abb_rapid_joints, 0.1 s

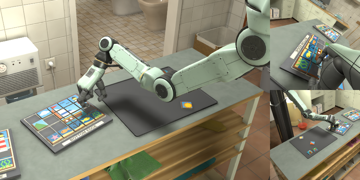R joints 13 39 63 38 -103 -74, 686 -13 42, -12 3 -99, 31 95 -1, 30, tips 22 22 129, 22 90 130, 8 53 83, -14 49 75. Torso joints 625. Base. Camera -22 860 891, 41 -71 -57, -85 -52 4
MoveAbsJ [13.2,39.5,63.2,38.2,-102.6,-74.2], vmax, fine, tool0;
g_MoveTo 30.2;
Set_thumb [22.0,22.4,129.2];
Set_index [22.1,89.9,130.4];
Set_middle [8.4,53.5,82.6];
Set_ring [-13.8,48.7,74.8];
Set_torso [625.4];
Set_base [0.0,0.0,0.0];

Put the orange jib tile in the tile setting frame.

MoveAbsJ [17.1,35.8,70.7,38.5,-103.9,-68.7], vmax, fine, tool0;
g_MoveTo 30.7;
Set_thumb [22.0,22.9,129.2];
Set_index [22.2,90.0,130.4];
Set_middle [8.4,52.9,88.6];
Set_ring [-13.8,48.0,78.4];
